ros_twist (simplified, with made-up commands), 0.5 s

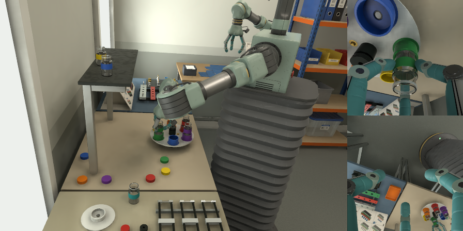R 294 -428 1222, 0 0 -100, -40 92 0, 73, tips 0 -44 146, 39 22 146, -38 22 146. L 445 216 925, 26 -17 -95, 3 99 -17, 35, tips 0 26 146, 22 -13 146, -21 -12 146. Base. Camera -57 1203 1539, 36 -82 -44, -90 -43 7

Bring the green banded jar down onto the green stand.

right_twist: {linear: {x: 0.000, y: 0.000, z: 0.000}, angular: {x: 0.00, y: 0.00, z: 0.00}}
right_gripper: {position: 0.073}
right_thumb: {thumb_x: 0.000, thumb_y: 0.000, thumb_z: 0.000}
right_index: {index_x: 0.000, index_y: 0.000, index_z: 0.000}
right_middle: {middle_x: 0.000, middle_y: 0.000, middle_z: 0.000}
left_twist: {linear: {x: -0.001, y: 0.000, z: -0.006}, angular: {x: 0.00, y: 0.00, z: 0.00}}
left_gripper: {position: 0.020}
left_thumb: {thumb_x: 0.000, thumb_y: 0.000, thumb_z: 0.000}
left_index: {index_x: 0.000, index_y: 0.000, index_z: 0.000}
left_middle: {middle_x: -0.002, middle_y: 0.000, middle_z: 0.002}
cmd_vel: {linear: {x: 0.000, y: 0.000}, angular: {z: 0.000}}
